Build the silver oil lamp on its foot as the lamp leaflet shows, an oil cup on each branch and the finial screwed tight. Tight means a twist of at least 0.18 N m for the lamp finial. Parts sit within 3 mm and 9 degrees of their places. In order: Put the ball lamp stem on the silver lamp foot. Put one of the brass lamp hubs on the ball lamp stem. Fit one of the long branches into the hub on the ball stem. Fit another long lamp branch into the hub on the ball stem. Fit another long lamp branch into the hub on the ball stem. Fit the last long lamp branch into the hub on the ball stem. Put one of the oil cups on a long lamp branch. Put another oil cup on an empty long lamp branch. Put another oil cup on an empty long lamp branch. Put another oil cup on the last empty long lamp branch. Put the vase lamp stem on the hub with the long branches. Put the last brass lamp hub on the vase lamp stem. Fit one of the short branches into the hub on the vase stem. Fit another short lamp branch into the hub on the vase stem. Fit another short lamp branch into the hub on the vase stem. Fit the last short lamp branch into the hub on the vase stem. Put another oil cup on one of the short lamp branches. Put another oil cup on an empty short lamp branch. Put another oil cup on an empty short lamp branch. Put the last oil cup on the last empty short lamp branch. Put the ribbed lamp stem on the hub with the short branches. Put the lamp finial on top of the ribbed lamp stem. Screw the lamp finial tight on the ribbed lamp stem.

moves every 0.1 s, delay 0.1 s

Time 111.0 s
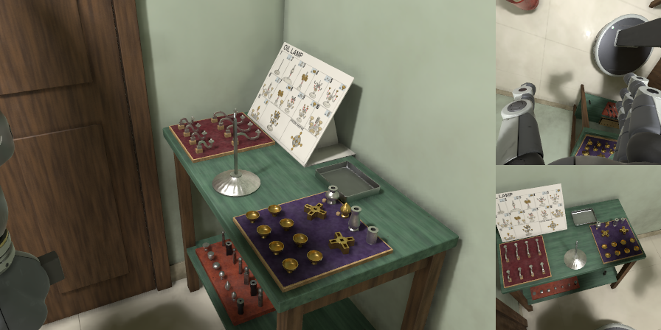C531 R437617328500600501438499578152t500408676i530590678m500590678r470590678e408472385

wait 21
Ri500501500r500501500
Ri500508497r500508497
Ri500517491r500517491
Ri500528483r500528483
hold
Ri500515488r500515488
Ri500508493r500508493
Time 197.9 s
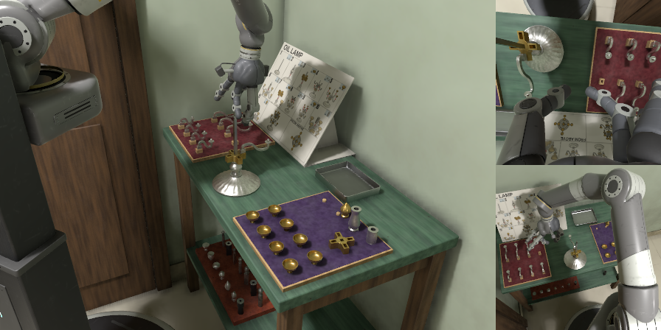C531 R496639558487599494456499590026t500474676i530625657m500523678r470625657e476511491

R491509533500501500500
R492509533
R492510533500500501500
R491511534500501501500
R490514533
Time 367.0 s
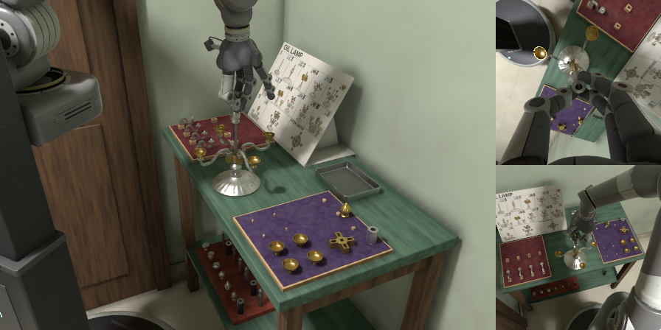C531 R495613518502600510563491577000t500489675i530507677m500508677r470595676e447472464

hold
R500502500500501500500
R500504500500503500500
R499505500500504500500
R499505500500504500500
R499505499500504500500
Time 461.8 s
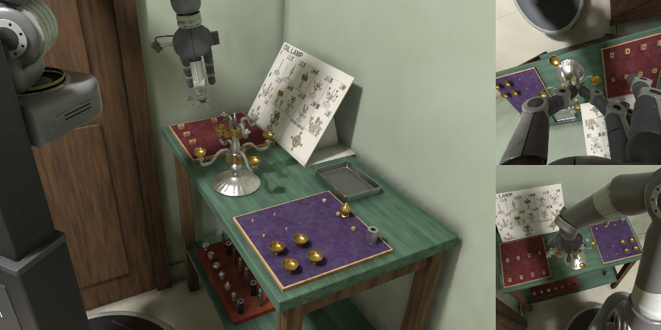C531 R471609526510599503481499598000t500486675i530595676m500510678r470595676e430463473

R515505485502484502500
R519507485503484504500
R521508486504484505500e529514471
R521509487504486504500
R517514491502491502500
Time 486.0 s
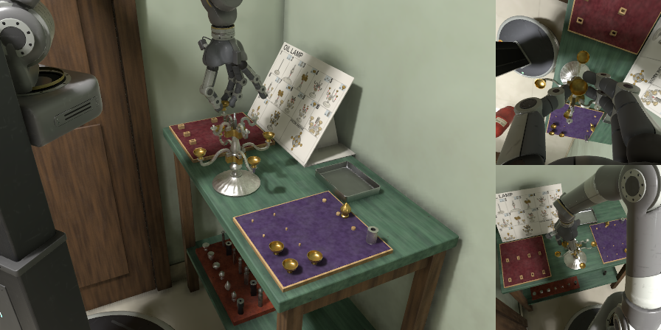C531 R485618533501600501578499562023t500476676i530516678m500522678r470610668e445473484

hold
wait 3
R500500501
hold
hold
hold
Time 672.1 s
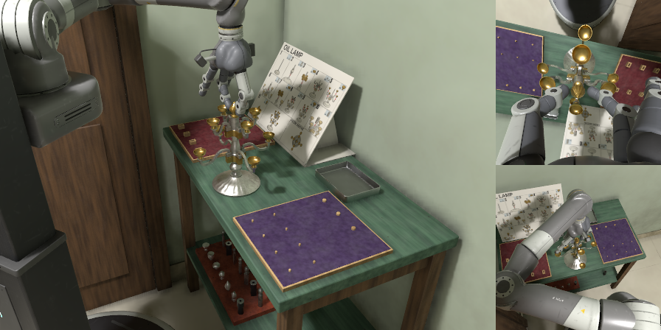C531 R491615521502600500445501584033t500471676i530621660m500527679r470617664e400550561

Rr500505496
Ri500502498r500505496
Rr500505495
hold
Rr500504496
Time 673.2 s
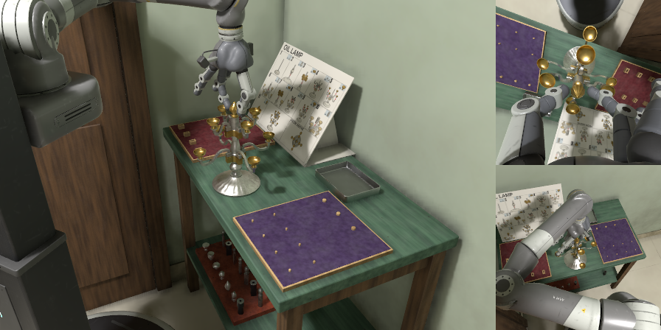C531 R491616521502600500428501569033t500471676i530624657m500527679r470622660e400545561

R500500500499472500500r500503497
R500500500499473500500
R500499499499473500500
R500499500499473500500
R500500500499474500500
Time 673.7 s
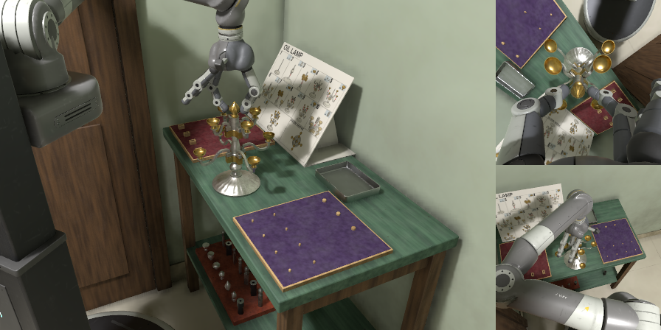C531 R492615521502600500404502528033t500471676i530624657m500527679r470625657e400538560

R500500500500473500500
R500500500500473501500
R500499500499473501500
R500500500499474500500
R500500500500474500500
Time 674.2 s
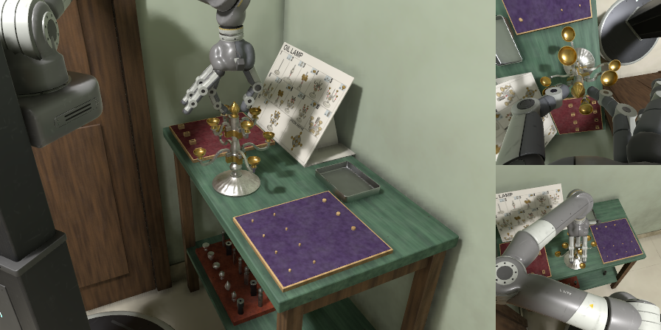C531 R492615521501600499403501476033t500471676i530624657m500527679r470625657e401527558

R500500499500473500500
R500499499499473500500
R499499500499473500500
R500500501499473500500
R500500500500473500500
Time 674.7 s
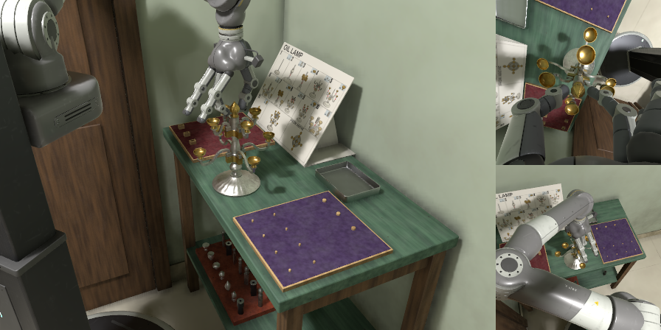C531 R492615521501600499428500430033t500471676i530624657m500527679r470625657e402518555

R500500500500474500500
R500499500499474500500
R499500500499473500500
R499500500500473500500
R500500500500474500500
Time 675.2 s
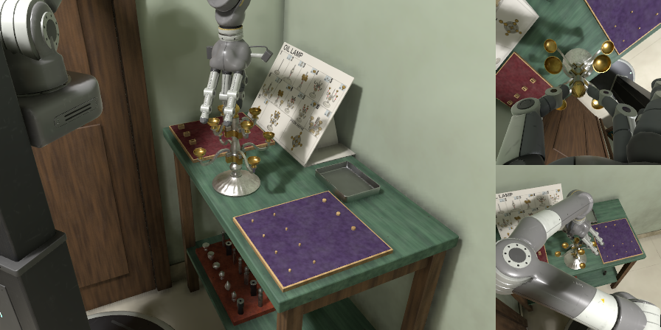C531 R492616521501600499473499404033t500471676i530624657m500527679r470625657e404508550

R500499500499474500500
R500499500499473500500
R500500500499473500500
R500500500500473500500
R500500500500473501500
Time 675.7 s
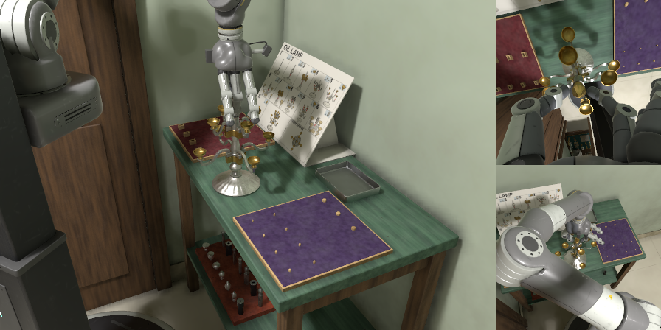C531 R492616522502600499525498403033t500471676i530624657m500527679r470625657e406499544

R500499500499474501500
R501499500499480500500
R500500500500491500500
R500500500
hold
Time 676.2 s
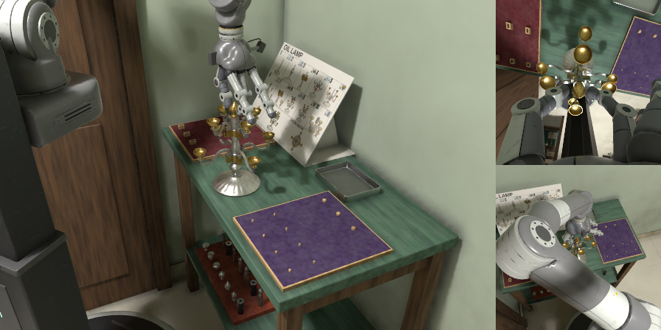C531 R492616522501600499557498418033t500471676i530624657m500527679r470625657e410493539

hold
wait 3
Rt500506500m500494500
hold
Rt500506500m500494500
Rt500506500m500499499
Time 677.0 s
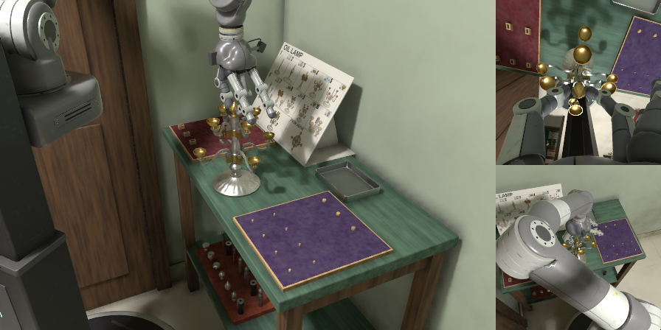C531 R492615522501600499556498417026t500475676i530624657m500524679r470625657e410493539

Rt500502499i500500501m500495498r500499501
Rt500505498i500496504m500490497r500495505
Rt500505497i500493506m500488496r500493506
Rt500506498i500493506m500488496r500493506
Ri500492506r500492506
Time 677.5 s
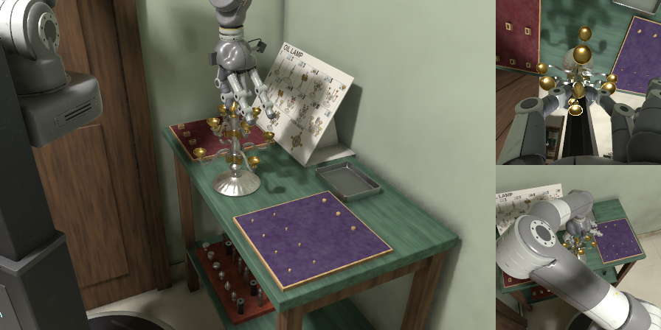C531 R492616522501600499556498417023t500477676i530619662m500523678r470619662e410493539

Ri500492506r500492506
Ri500492506r500492506
Ri500492505r500492505
Ri500492505r500492505
Ri500493504
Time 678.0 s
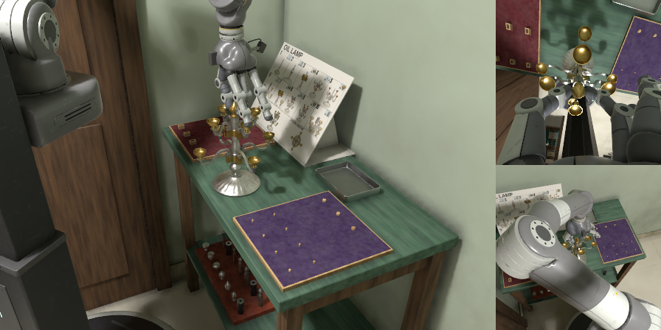C531 R492616522501600499556498417023t500477676i530608670m500523678r470607670e410493539

Ri500493504r500494503
hold
Ri500495502r500496502
Rr500496502
Ri500497501r500496502
Ri500497501
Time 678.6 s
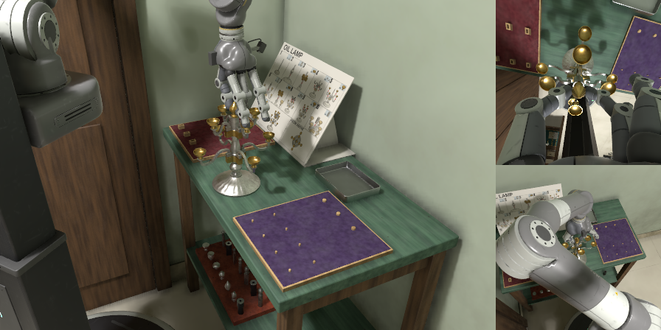C531 R492616522501600499556498417023t500477676i530598675m500523678r470599675e410493539

hold
hold
Rr500498500
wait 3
R500500500500503500500
R500500500500509500500
R499500500500514499500
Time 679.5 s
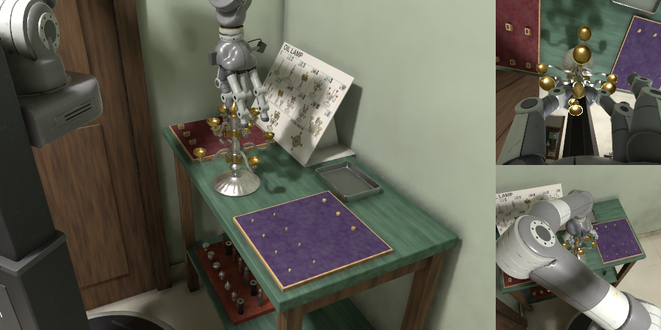C531 R492616522501600499555498416023t500477676i530595676m500522678r470595676e410493539

R499500500500515499500
R500500500500515500500
R500500500501515500500
R499500500501515500500
R499500500500515500500
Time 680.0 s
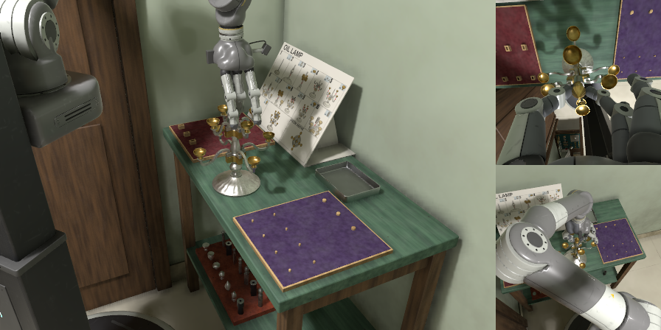C531 R492616522502600499529498404023t500477676i530595676m500523678r470595676e408497543

R500500500500515500500
R500500499500515500500
R500500499500515500500
R500500500500515500500
R499500500501515500500
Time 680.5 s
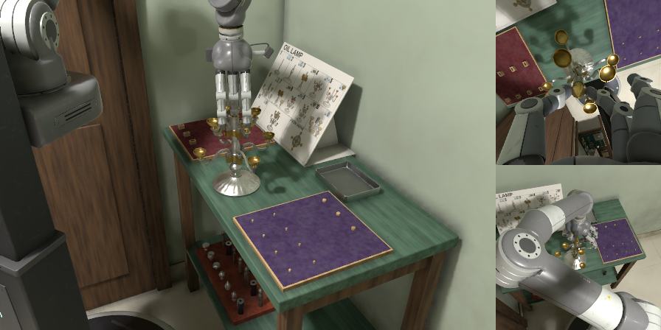C531 R492616522501600499501499400023t500476676i530595676m500522678r470595676e406501546

R499500500501515500500
R500500500500514500500
R500500500500515500500
R500500500500515500500
R500500500500515500500
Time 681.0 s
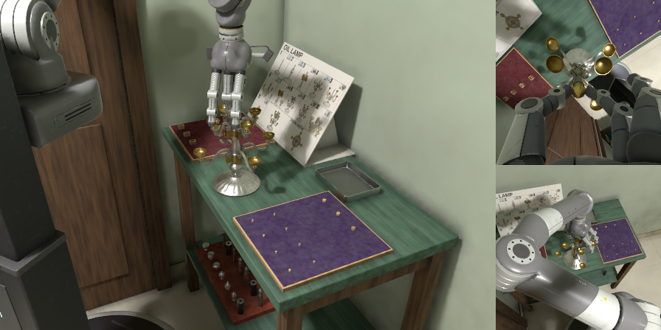C531 R492616521501600499472499404023t500476676i530595676m500522678r470595676e405506549

R500500500500511500500
R500500500500505500500
hold
hold
R500500500500508500500
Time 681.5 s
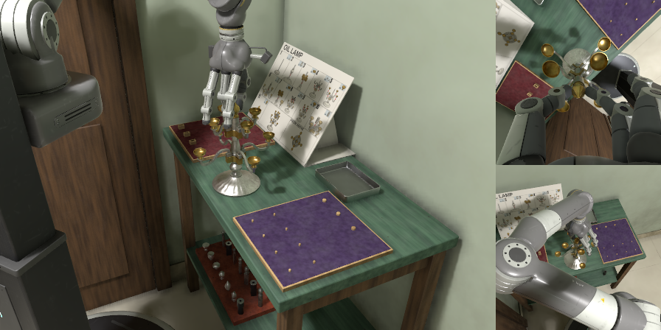C531 R492616521501600499457499410023t500476676i530595676m500522678r470595676e404509550

R500500499501523499500
R500500499501533499500
R500500500501536500500
R500500500501537500500
R500500499500537500500
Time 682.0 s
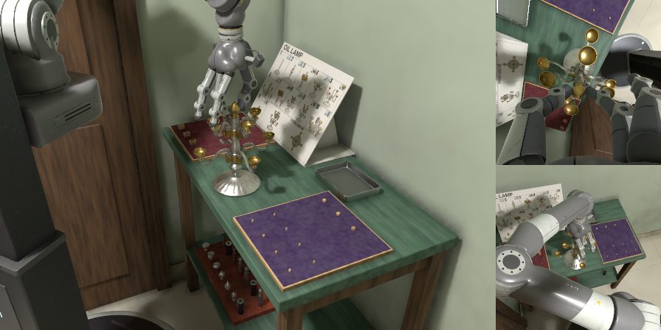C531 R492616521501600500418501443023t500476676i530595676m500522678r470595676e402518555

R500500499500536500500
R500500499501536500500
R500500500501536500500
R500500500501536500500
R500500500500536499500
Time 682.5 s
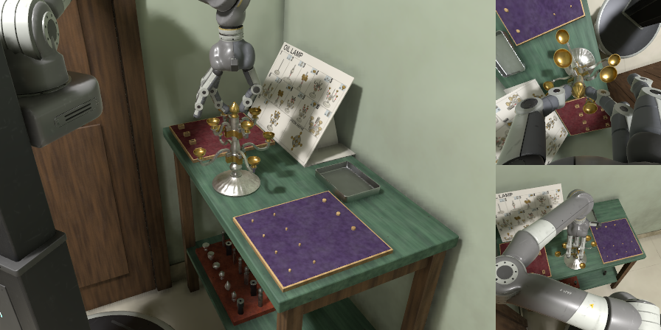C531 R492616521501600500400501503023t500476676i530595676m500522678r470595676e401528558

R499500500500536499500
R499500499501532500500
R500500499501524500500
R500500499501517500500m500491497
R500500500500515500500
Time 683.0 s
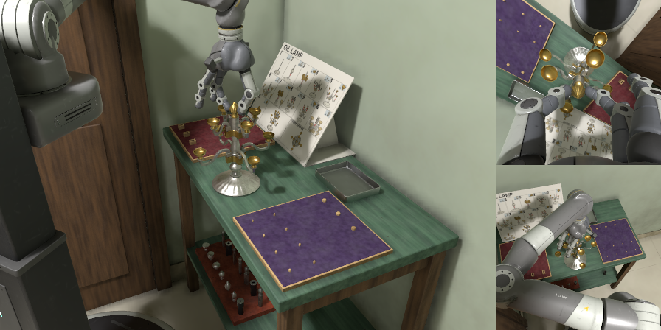C531 R492616520502600500420502560023t500476676i530595676m500522678r470595676e399539561

R500500499500515500500
R500500499500516500500
R500500499500516500500
R500500500501511500500
R500500500501505500500
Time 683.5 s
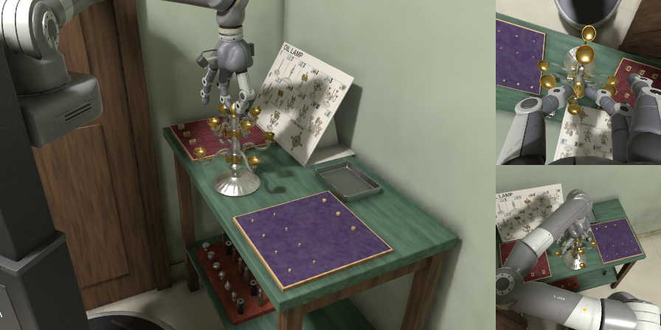C531 R491616520502600499442502581023t500476676i530595676m500522678r470595676e399544561

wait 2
Rt500505498m500493498
Rt500501500m500498500
Rt500499500m500501500
Rt500498500m500502500
Rt500497500m500503500
Rt500497500m500503500
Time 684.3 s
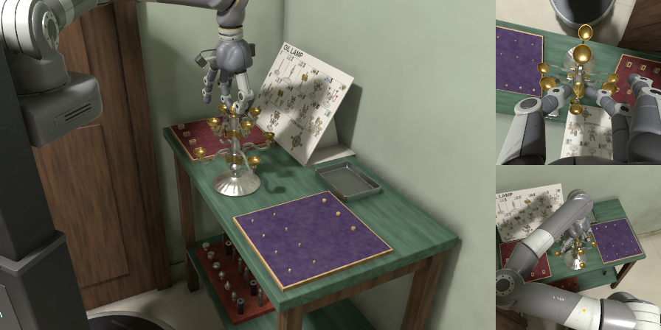C531 R491616520502600500445501584026t500475676i530595676m500524678r470595676e400547561

Rt500497500i500502499r500502499
Ri500514492r500514493
Ri500520489r500517491
Ri500518489r500520488
Ri500513491r500516488
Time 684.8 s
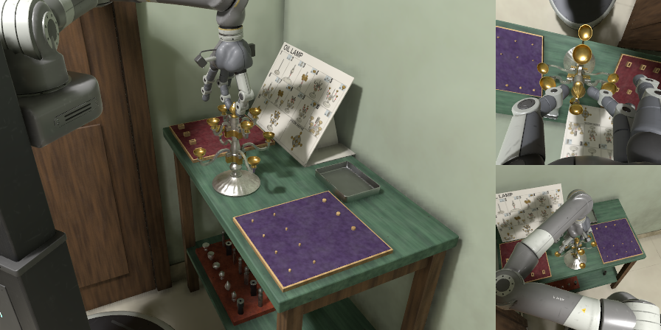C531 R491616521502600500445501584032t500471676i530607669m500527679r470606670e400547561

Ri500510492r500512491
Ri500508494
Ri500505496r500503497
hold
Rr500501499
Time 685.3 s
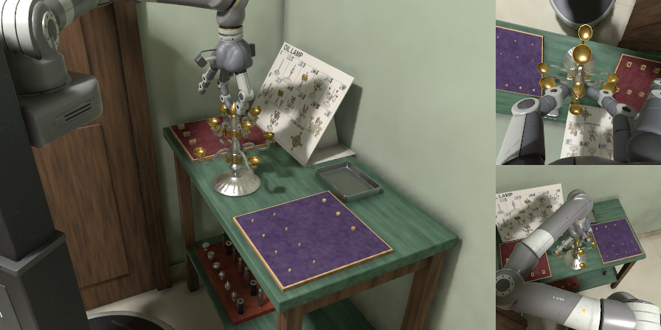C531 R491616521502600500445501584032t500471676i530625657m500527679r470624658e400547561

Ri500502498r500505496
Rr500505496
hold
hold
R500500500500497500500
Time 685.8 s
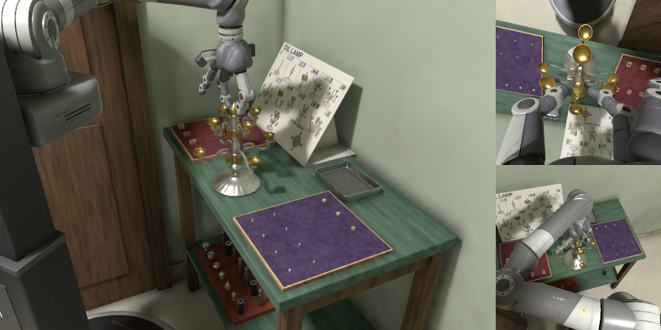C531 R491616521502600500445501584032t500471676i530622659m500527679r470624657e400547561

R500500500500486500500
R500500500499475500500
R500500500499471500500
R500499500499470500500
R500499499499470500500
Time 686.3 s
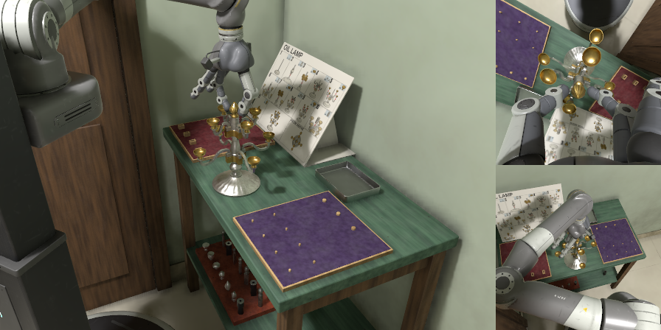C531 R492616521502600500422501562032t500471676i530622659m500527679r470623658e400541561

R500500499500470500500
R500500500500471500500
R500500500499471500500
R500500500499470500500
R500500500499470501500
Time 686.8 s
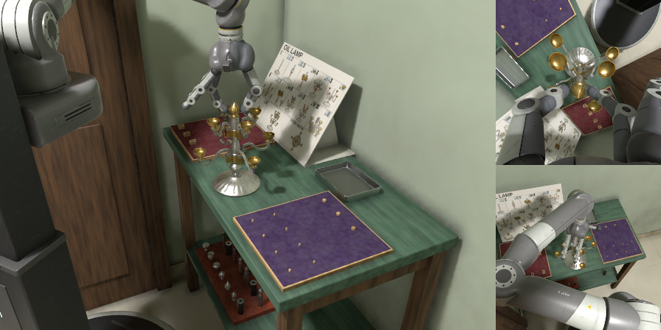C531 R492616520502600500400502503032t500471676i530622659m500527679r470623658e401528558

R500499500499471500500
R500499500499471500500
R499500500499471500500
R500500500500471500500
R500500500500470500500
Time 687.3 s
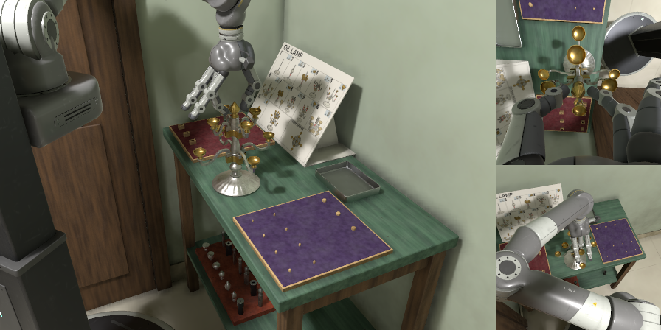C531 R492616521501600499412501453032t500471676i530622659m500527679r470623658e402520556

R500499500499470500500
R500499500499471500500
R500500500499471500500
R500500500499471500500
R500500500499471501500
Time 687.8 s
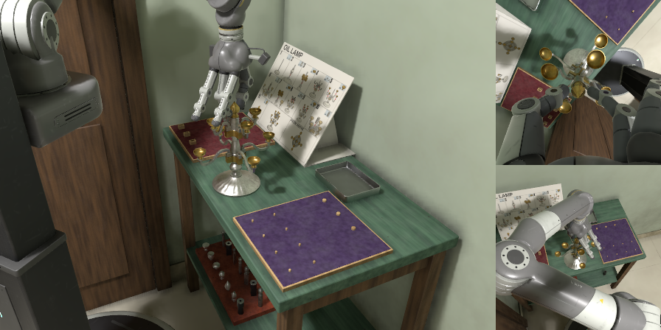C531 R492616521501600499452500412032t500471676i530622659m500527679r470623658e404509551

R500499501500470501500
R500500501500470500500
R500500500500471500500
R499499500499471500500
R500499500499471500500
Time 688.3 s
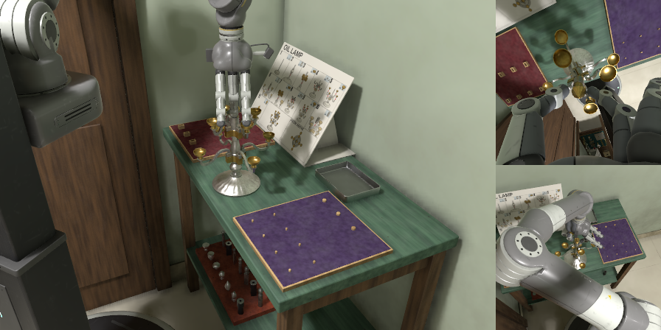C531 R492616522501600499508499400032t500471676i530622659m500527679r470623658e407499544

R500500499500471500500
R500500499500473500500
R500500500499484500500
hold
hold
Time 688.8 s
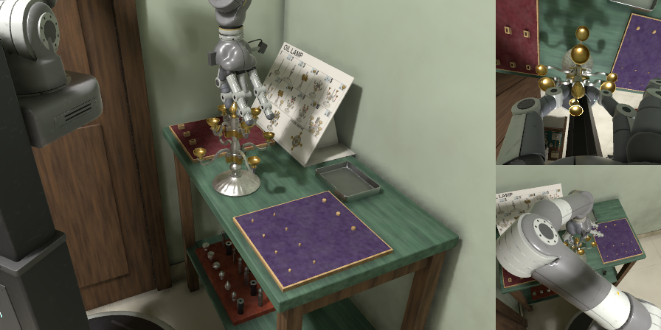C531 R492616522502600498554497416032t500471676i530622659m500527679r470623658e410492538

hold
hold
hold
hold
Rt500506499i500502498m500494499
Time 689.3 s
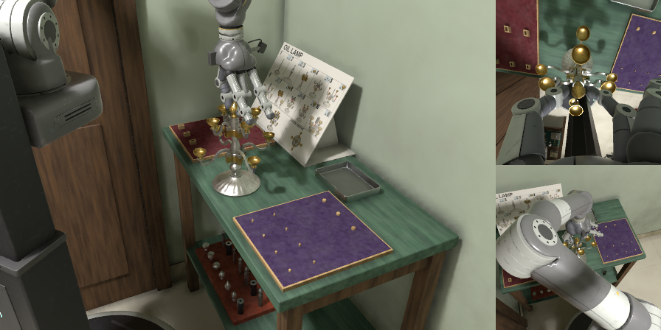C531 R492616522502600498553497416032t500471676i530622659m500527679r470623658e410492538

hold
Rt500506500m500494500
Rt500502500i500503497m500501500
Rt500502499i500502498m500496498r500500499
Rt500505498i500499501m500491497r500497503
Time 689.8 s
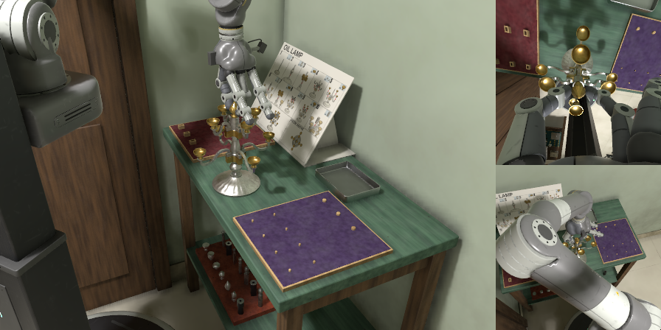C531 R492616522502600498553497415025t500475676i530621660m500524679r470623658e410492538

Ri500494504m500490497r500493506
Rt500505498i500492506r500492506
Ri500492506r500491507
Ri500492505r500493505
Ri500492505r500494504
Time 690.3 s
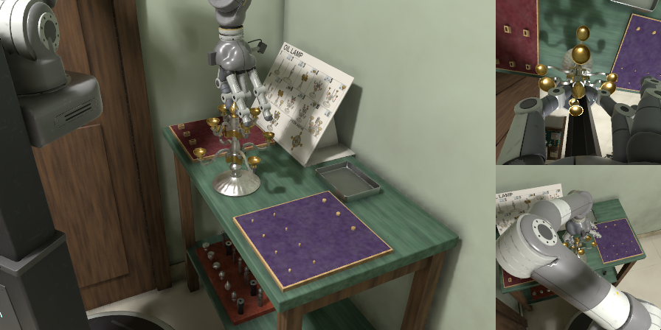C531 R492616522502600498553497415023t500476676i530612667m500522678r470612667e410492538

Ri500492505r500497502
Ri500492505r500496502
hold
Rr500496502
Ri500499500r500495503
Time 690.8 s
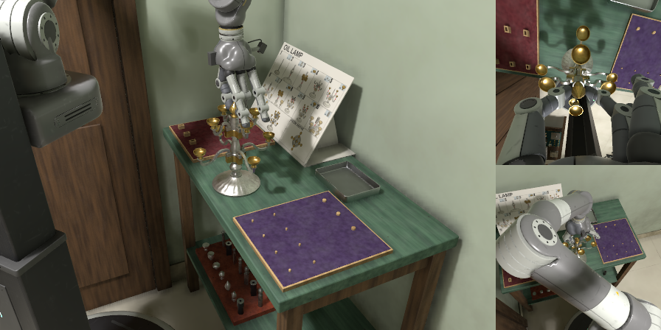C531 R492616522502600498553497415023t500476676i530600675m500522678r470605672e410492538

Rr500494503
Ri500499500
Ri500497501
Ri500496501r500497501
hold
Ri500498501r500497501
hold
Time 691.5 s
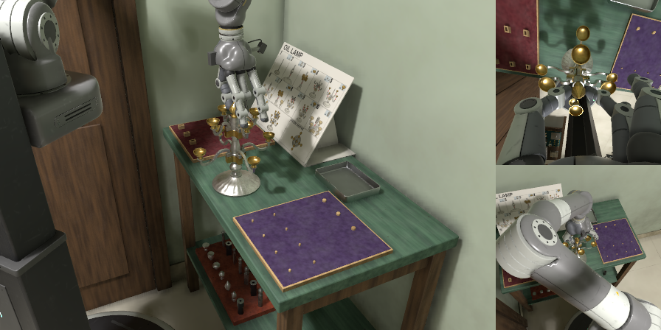C531 R492616522502600498553497415023t500476676i530595676m500522678r470595676e410492538

hold
R500499500501504500500
R500499500501517500500
R500500500500530500500
R500500500500535500500
R500500500501536500500
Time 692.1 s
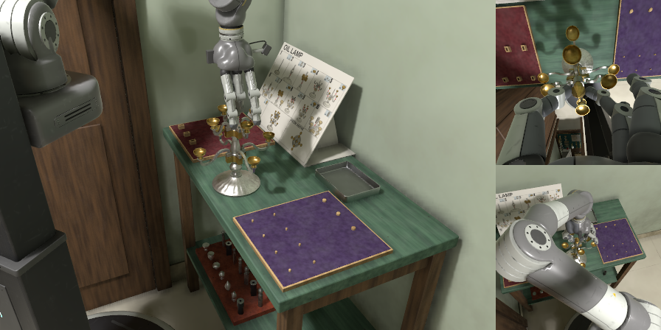C531 R492616522501600498524498403023t500476675i530594676m500522678r470595676e409495541

R500501500501536500500
R500501500501533499500
R500500500500519499500
hold
hold
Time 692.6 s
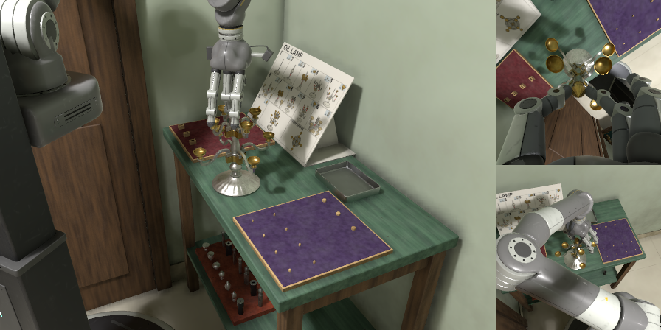C531 R492616521501600499473499404023t500476675i530594676m500522678r470595676e405504548

Rt500504499m500494498e504493495
Rt500501500m500498500
Rt500499500m500501500
Rt500498500m500502500
Rt500497500m500503500
